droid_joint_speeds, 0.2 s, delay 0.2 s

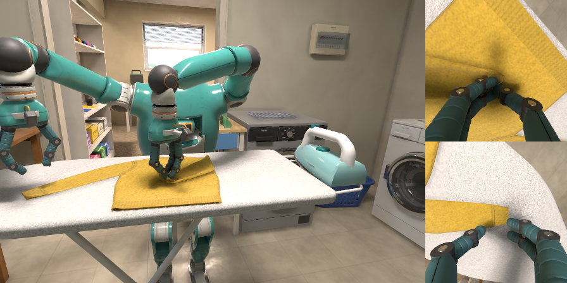R joints -30 133 59 82 -62 85 -106, 521 -382 956, -1 1 -100, 61 -79 -1, 33, tips 0 -26 146, 12 25 147, -12 25 147. L joints 144 25 -106 69 -54 75 11, 530 -81 912, 0 -1 -100, 61 -79 0, 0, tips 0 3 145, 12 -6 148, -12 -4 146. Torso joints 368. Camera 1114 -94 1165, -94 22 -28, 22 98 2

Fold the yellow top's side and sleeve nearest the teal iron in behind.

[0.00, 0.00, 0.00, 0.00, 0.00, 0.00, 0.00, 0.73, 0.000, 0.000, 0.000, 0.000, 0.000, 0.000, 0.000, 0.000, 0.000, -0.01, -0.01, 0.00, -0.03, 0.00, 0.01, -0.01, 1.00, 0.000, 0.000, 0.000, 0.000, 0.000, 0.000, 0.000, 0.000, 0.000, 0.000]
